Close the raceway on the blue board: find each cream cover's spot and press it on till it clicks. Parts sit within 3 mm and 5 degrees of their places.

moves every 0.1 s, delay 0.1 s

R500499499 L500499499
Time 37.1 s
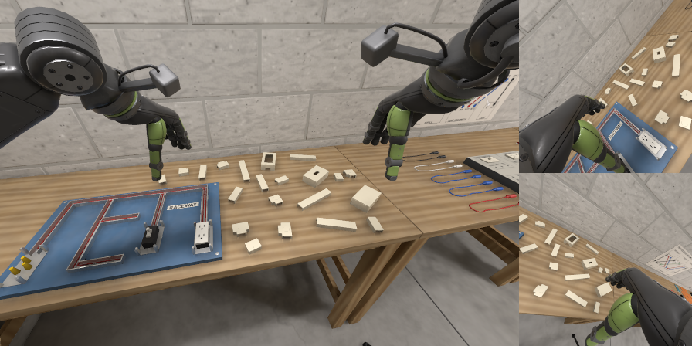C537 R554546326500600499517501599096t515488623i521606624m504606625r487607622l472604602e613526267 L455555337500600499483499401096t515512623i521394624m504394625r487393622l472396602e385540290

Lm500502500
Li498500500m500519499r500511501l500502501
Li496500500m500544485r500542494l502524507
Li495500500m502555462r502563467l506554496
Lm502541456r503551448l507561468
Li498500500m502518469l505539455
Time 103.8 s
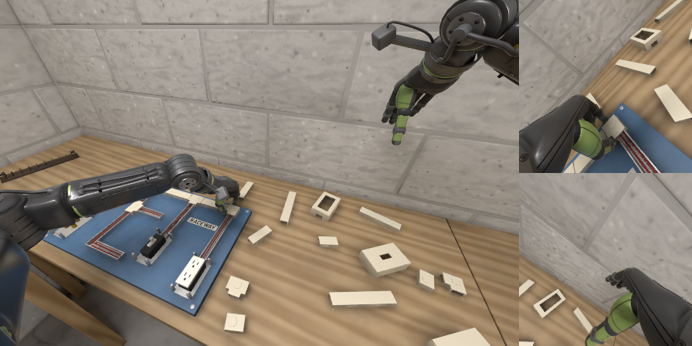C537 R574546352500600500535500594096t515488623i521606624m504606625r487607622l472604602e609528273 L477615358502600500439501421015t515474624i515433625m507455563r490457556l478458551e394565301

L500497499t500505500i500495500
L500492499t500506500i500493500m500501505r500501504l500502503
L500487497501500500500i500495500m500501506
L497490485t500502500m500500506r500501507l501502506
L495496474m499500506l501500504
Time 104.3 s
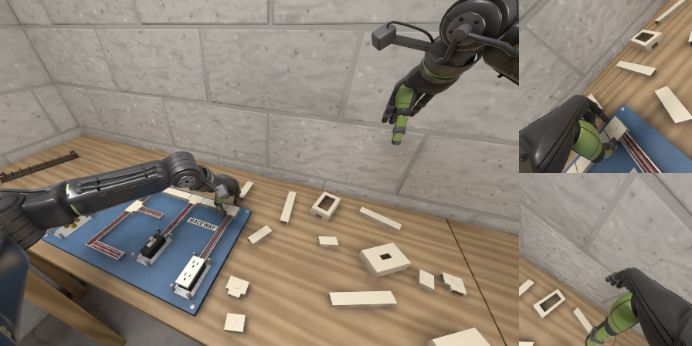C537 R574546352500600500535500594096t515488623i521606624m504606625r487607622l472604602e608528273 L477613358502600500439501421025t515481624i515426625m507456566r490459559l478460553e394564301

L496502479t500499500m499500506r500500504l501500502
L499506491r500500502l500500502e496499497
L500511499m500500502r500500502
L500516499r500500502
L499516498l500500501
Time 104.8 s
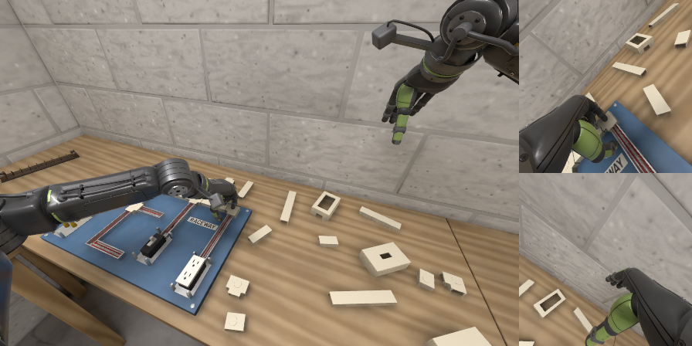C537 R574545352500600500535500594096t515488623i521606624m504606625r487607622l472604602e608528274 L476612351503600502439503421025t515481624i515427625m506456574r490460565l478460558e390563298

Li500497501
L499515497
Li500496501l501501501
L499513497i500496502
L499506497i500495502
L500498497496501502500i500495502
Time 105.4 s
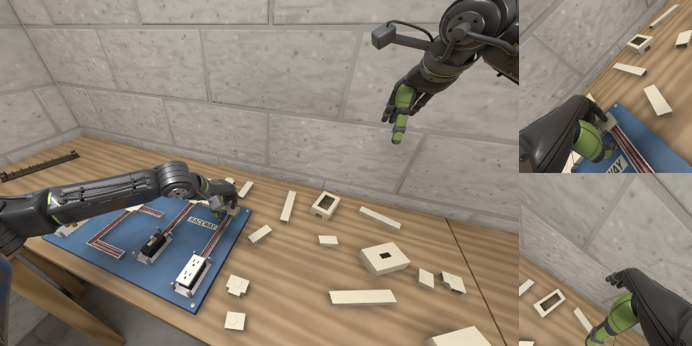C537 R574545353500600500535500594096t515488623i521606624m504606625r487607622l472604602e608528274 L476613352504600504439505421024t515481624i515428624m506456574r490460566l479461560e390563298

L505491495498505502500i500495501
L513486491500511502500
L523486482501520503500i500501499
L532489476502528503500i500504499
L538494473504533502500t501493499i501510498r500500499l500500499
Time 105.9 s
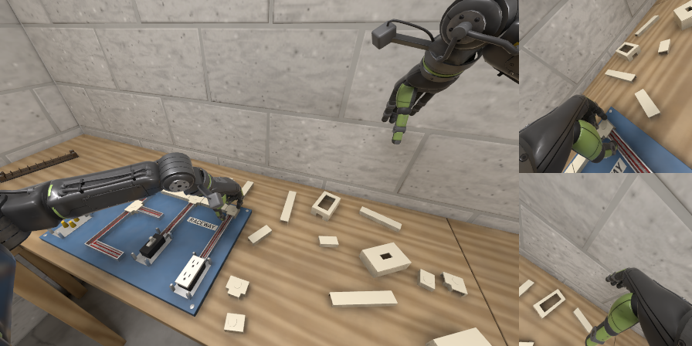C537 R574545352500600500535500594096t515488623i521606624m504606625r487607622l472604602e608527273 L481608347501600502427502432027t515481624i515422626m506456574r490460566l479461560e392561299

L540498472504534501500t500499500i500503500r499500500l500499500e519499516
L540500471504535501500t501491499i501508499m500500499r500500499l500500499
L539499472504535501500t499502501i499498501m500500501r500500501l500500501
L539499471504535500500m500500501
L539499471504535499500
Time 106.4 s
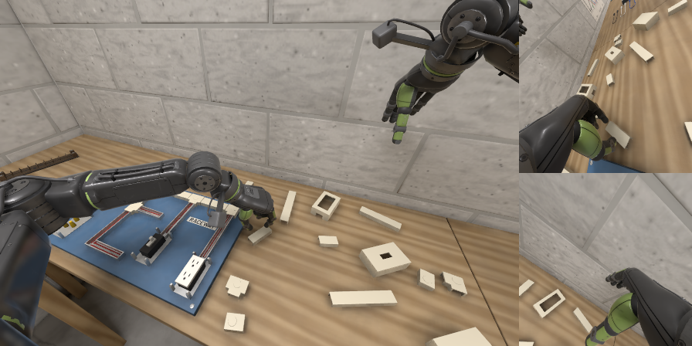C537 R574545352500600500535500594096t515488623i521606624m504606625r487607622l472604602e608527273 L504607331502600509400503495018t515476624i515429625m506457574r490460566l479461559e407562310

L539499471504535498500t500502500i500499500
L539500471504536498500r500500499
L538500472504536498500
L539499472504535497500e547507512
L539500472503535497500e550507509
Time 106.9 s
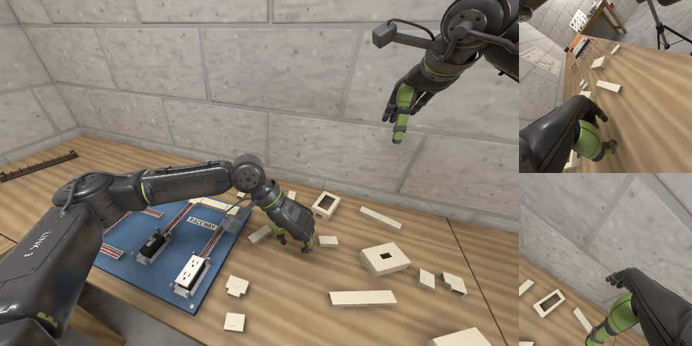C537 R574545352500600500535500594096t515488623i521606624m504606625r487607622l472604602e608527273 L523607317512599512415504552023t515479624i515427626m506457574r490460566l479461560e424566317

L538500473503535497500e554505506
L538499473502535496500
L538499473502535495500
L536502474501534495500e559503493
L533505476500532496500e555494490
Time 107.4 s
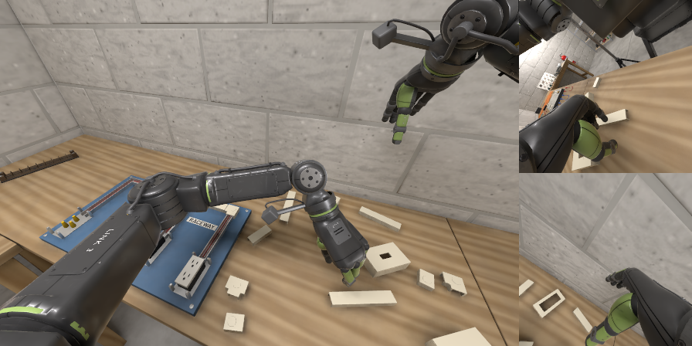C537 R574545352500600500535500594096t515488623i521606624m504606625r487607622l472604602e608527273 L546607301525597502471505596023t515479624i515427626m506457574r490460566l479461560e460569318

L523510483500522497500e540489492
L513513490501513498500e523493494
L504509497e510498497
Le503499499
L498499500
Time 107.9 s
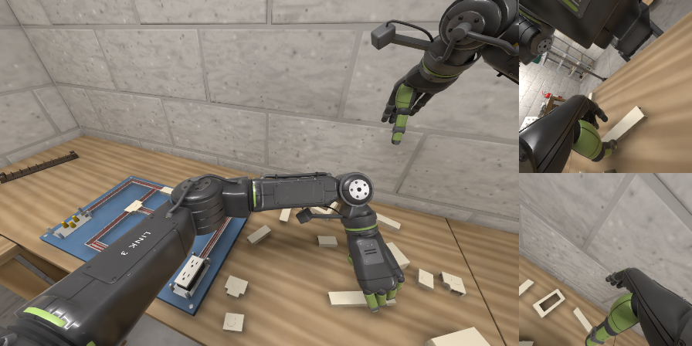C537 R573545352500600500535500594096t515488623i521606624m504606625r487607622l472604602e607527273 L555612294528596495500506600023t515479624i515427626m506457574r490460566l479461560e471566315

L498499499500500500500
L499500499
L498504499500500499500
L497509499499500499500
L497512500499500499500
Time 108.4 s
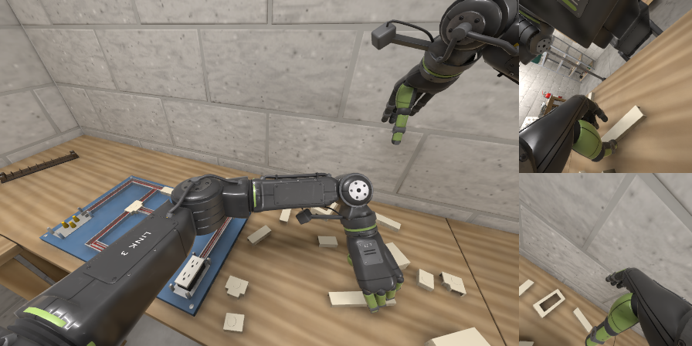C537 R573545352500600500535500594096t515488623i521606624m504606625r487607622l472604602e608527273 L555613294529596494500506600023t515479624i515427626m506456574r490460566l479461560e471567315

L498512500t500495500i500505500
L499508499
L499505499t500495500i500506500
Lt500496500i500506500
Lt500496500i500506500
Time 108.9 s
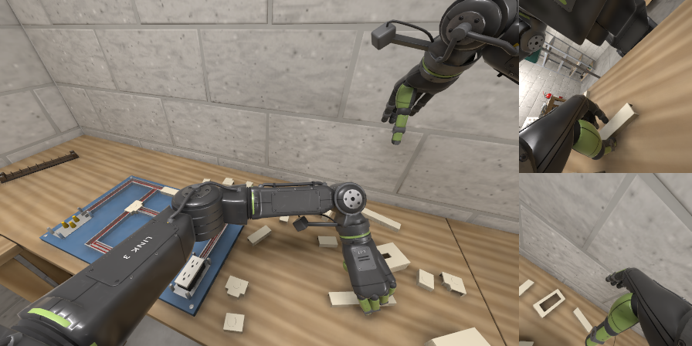C537 R573545352500600500535500594096t515488623i521606624m504606625r487607622l472604602e608527273 L555619294530595493500507600015t515474624i515432626m506457574r490460566l479461560e470571315

Lt500496500i500506500
Lt500497499i500504499l500500499
L499499499t501493498i501508497m500500498r500500498l500500498
Lt501488497i502512496m500500497r500500497l501500497
Lt501487497m500500497r500500497
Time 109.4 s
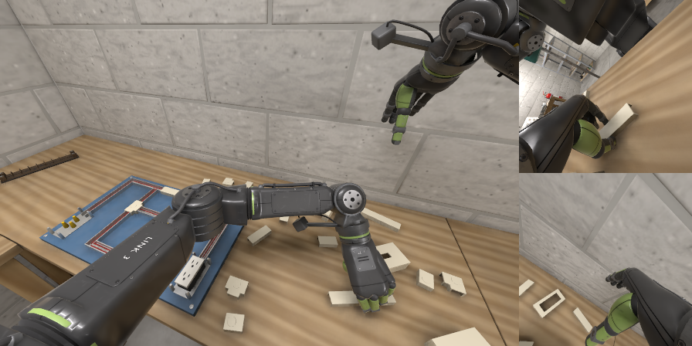C537 R573545352500600500535500594096t515488623i521606624m504606625r487607622l472604602e608527273 L555619294530595494500507600012t515473624i515436625m506456573r490460565l479461559e470571315

Lt501486497m500500497r500500497l501499497
Lm500500497r500500497
Li502512497m500500497r500500497l500500498
L498499499m500500497r500500497l500500498
hold
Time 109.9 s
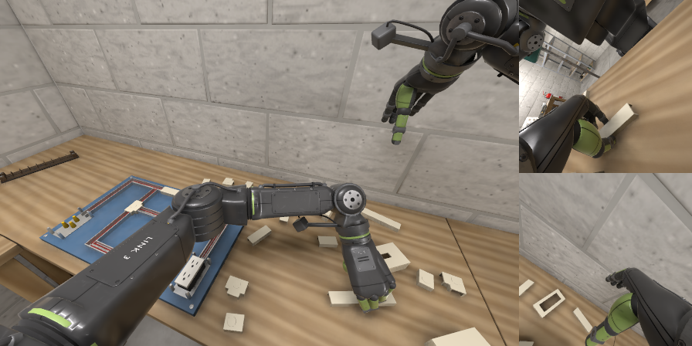C537 R573545352500600500535500594096t515488623i521606624m504606625r487607622l472604602e608527273 L555619294530595494500507600011t515472624i516436626m506456568r490460560l479460554e470571315

Lt501488497m500500497r500499497l500499498
hold
Lm500500497l500499498
hold
L498493499m500499498r499499499l500499499
L498481499
L492468502500497500500e491482506
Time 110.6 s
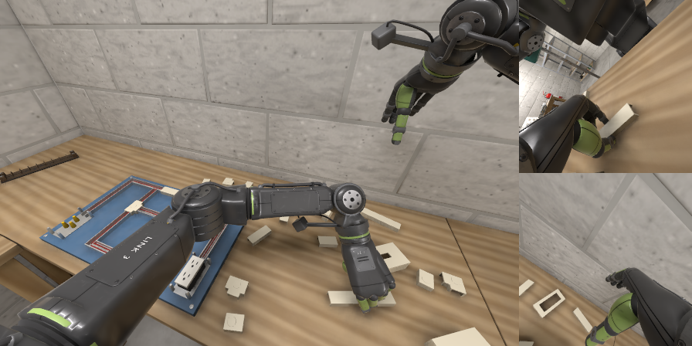C537 R573545352500600500535500594096t515488623i521606624m504606625r487607622l472604602e608527273 L554618294530595494500507600011t515472624i516436626m506456564r490459557l478459551e470571315

L481458507500492500500r500498499e474477510
L465462514500486500500e454481512
L450476521500481499500e435490510
L442489525500477499500e424496504
L440496525499476500500e424499496
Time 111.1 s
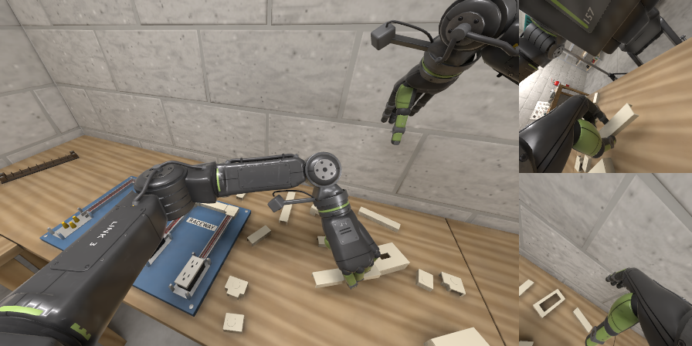C537 R573546352500600500535500594096t515488623i521606624m504606625r487607622l472604602e607528273 L541602301530595500481506598011t515472624i516436626m506455563r490457556l478458551e451562320

L440499525499476500500e428498489
L440500525499476500500e430497482
L440499526500475500500
L440499526500475500500
L440499526500476500500
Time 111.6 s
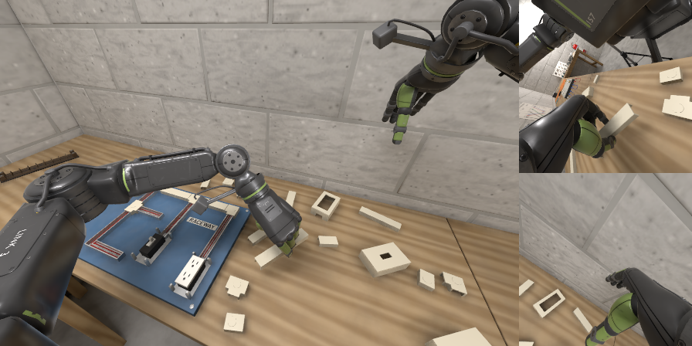C537 R574545352500600500535500594096t515488623i521606624m504606625r487607622l472604602e608527273 L510600316528595513440507579011t515472624i516436626m506455563r490457556l478458551e412560313

L441499526500476500500e450497463
L443501525500476500500e456494462
L445503525500477500500
L456508519500482501500
L474514511500489501500
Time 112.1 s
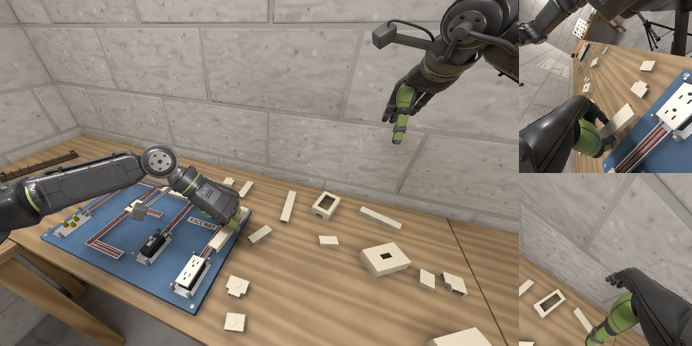C537 R574545352500600500535500594096t515488623i521606624m504606625r487607622l472604602e608527273 L478601331520595523411508545011t515472624i516436626m506455563r490457556l478458551e386559293

L490515504
L498508501500499500500
hold
Lt502488496i501512496m500500499
hold
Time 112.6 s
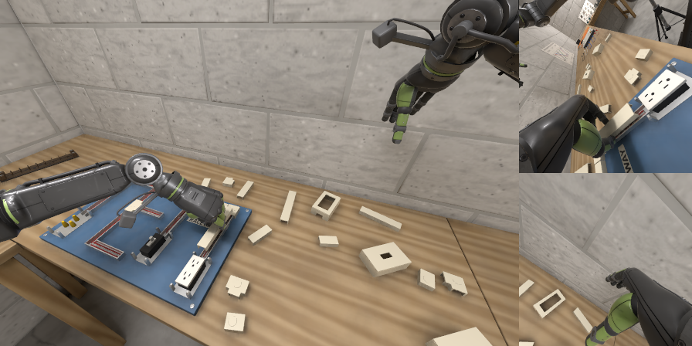C537 R574545352500600500535500594096t515488623i521606624m504606625r487607622l472604602e608527273 L471606334517595525407508536011t515472624i516436626m506455563r490457556l478458551e382560288

hold
hold
L502498499
hold
hold
